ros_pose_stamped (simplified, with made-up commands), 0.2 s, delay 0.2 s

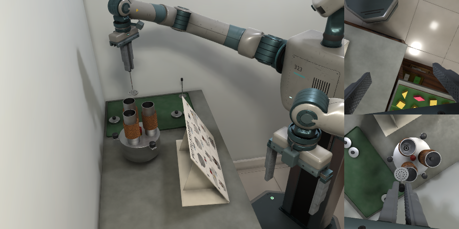R 555 -589 436, -1 1 -100, 94 34 -1, 12. L 548 250 398, 0 0 -100, 0 100 0, 128. Base. Camera 1088 549 1050, -44 -69 -58, -82 57 -5
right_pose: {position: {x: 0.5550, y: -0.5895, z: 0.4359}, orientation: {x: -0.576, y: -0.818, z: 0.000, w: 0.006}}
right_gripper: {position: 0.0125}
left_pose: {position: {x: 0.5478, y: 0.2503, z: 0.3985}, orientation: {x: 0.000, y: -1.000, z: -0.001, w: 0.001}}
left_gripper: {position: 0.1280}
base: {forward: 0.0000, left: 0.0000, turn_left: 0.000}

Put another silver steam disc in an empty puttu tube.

right_pose: {position: {x: 0.5830, y: -0.5837, z: 0.4203}, orientation: {x: -0.576, y: -0.818, z: 0.000, w: -0.001}}
right_gripper: {position: 0.0000}
left_pose: {position: {x: 0.5478, y: 0.2504, z: 0.3985}, orientation: {x: 0.000, y: -1.000, z: -0.001, w: 0.001}}
base: {forward: 0.0000, left: 0.0000, turn_left: 0.001}
